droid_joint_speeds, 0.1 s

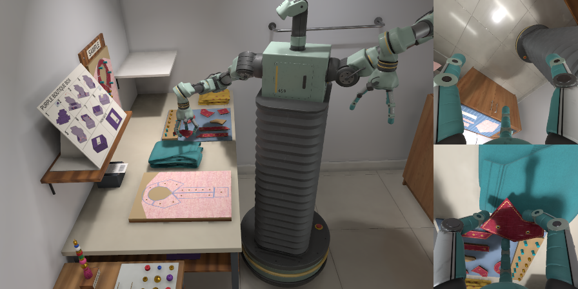R joints -49 35 59 124 109 -132 126, 94 -542 125, 0 1 -100, -4 -100 -1, 65, tips 0 -40 147, 35 20 146, -35 20 147. L joints -4 127 25 125 -80 99 -79, 308 330 481, 0 0 -100, 0 -100 0, 142, tips 0 82 147, 71 -41 147, -71 -41 147. Torso joints 481. Base. Camera 1513 193 1073, -78 -31 -55, -34 94 -5

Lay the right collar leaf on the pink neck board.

[0.56, 0.67, -0.84, -0.17, -0.05, 0.20, 0.73, 0.65, 0.000, 0.000, 0.000, 0.000, 0.000, 0.000, 0.000, 0.000, 0.000, 0.00, 0.00, 0.00, 0.00, 0.00, 0.00, 0.00, 0.00, 0.000, 0.000, 0.000, 0.000, 0.000, 0.000, 0.000, 0.000, 0.000, 0.000, 0.000, 0.000, 0.00]
